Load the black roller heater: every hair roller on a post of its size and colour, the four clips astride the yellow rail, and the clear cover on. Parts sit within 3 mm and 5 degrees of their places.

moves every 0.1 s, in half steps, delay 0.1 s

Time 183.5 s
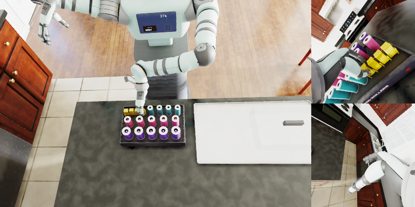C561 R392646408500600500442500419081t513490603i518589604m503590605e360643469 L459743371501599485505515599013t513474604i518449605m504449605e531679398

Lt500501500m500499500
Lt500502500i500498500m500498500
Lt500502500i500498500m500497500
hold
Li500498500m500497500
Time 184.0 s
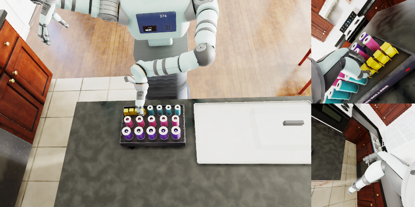C561 R392646407500600500442500419081t513490603i518589604m503590605e360643469 L459743371501599485505515599019t513477604i518446605m504446605e531679398

L502492502i500498500
L502466502i500498500m500498500
L504440503
L510436502
L524444500t500502500i500497500m500498500
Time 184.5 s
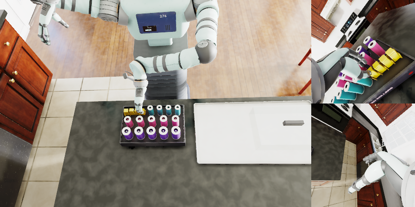C561 R392647407500600500442500419081t513490603i518589604m503590605e360643469 L459734371501599484505515599022t513478604i518444605m503443605e532675398

L554462495
L583480489502498500500
L600492486504498501500
L604496487
L604498487502500498500
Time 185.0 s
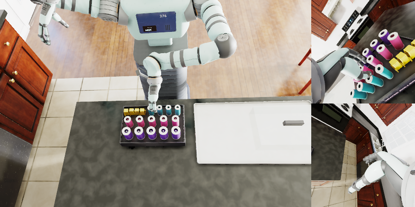C561 R392647407500600500442500419081t513490603i518589604m503590605e360642469 L478728367500599486504514599026t513479604i518441605m503441605e550669399

L604498487504500499500
L603498489
L601496488502500500500
L602498486504498501500
L604498487504498499500
